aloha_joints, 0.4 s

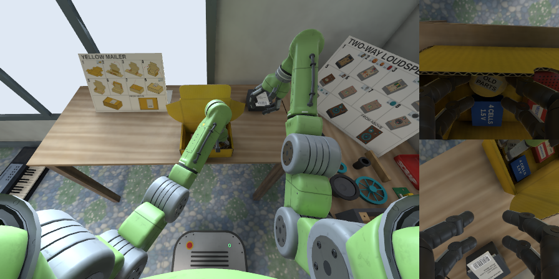R joints 8 20 85 12 75 -147 -6, 601 -208 218, 9 24 -97, 43 87 25, 34, tips 19 -26 146, 18 24 145, -18 24 146, -18 -25 145. L joints -29 0 62 46 41 -127 -16, 527 -27 40, 14 0 -99, -3 100 0, 41, tips 19 26 145, 18 -30 146, -18 -27 146, -18 24 146. Torso joints 654. Base. Head 0 55. Camera 106 -1 690, 57 0 -82, 0 -100 0
[-0.502, 0.004, 1.087, 0.804, 0.714, -2.214, -0.276, 0.32, 0.019, 0.026, 0.145, 0.018, -0.030, 0.146, -0.018, -0.027, 0.146, -0.018, 0.024, 0.146, 0.138, 0.347, 1.480, 0.206, 1.305, -2.562, -0.110, 0.27, 0.019, -0.026, 0.146, 0.018, 0.024, 0.145, -0.018, 0.024, 0.146, -0.018, -0.025, 0.145, 0.654, 0.000, 0.000, 0.000, 0.002, 0.961]

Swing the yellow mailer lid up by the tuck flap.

[-0.499, 0.029, 1.266, 0.792, 0.892, -2.501, -0.092, 0.51, 0.019, 0.040, 0.146, 0.018, -0.041, 0.147, -0.018, -0.040, 0.146, -0.018, 0.040, 0.147, 0.196, 0.722, 1.308, 0.007, 1.831, -2.770, 0.740, 0.24, 0.019, -0.026, 0.147, 0.018, 0.026, 0.147, -0.018, 0.026, 0.147, -0.018, -0.026, 0.147, 0.652, 0.000, 0.000, 0.000, 0.002, 0.961]
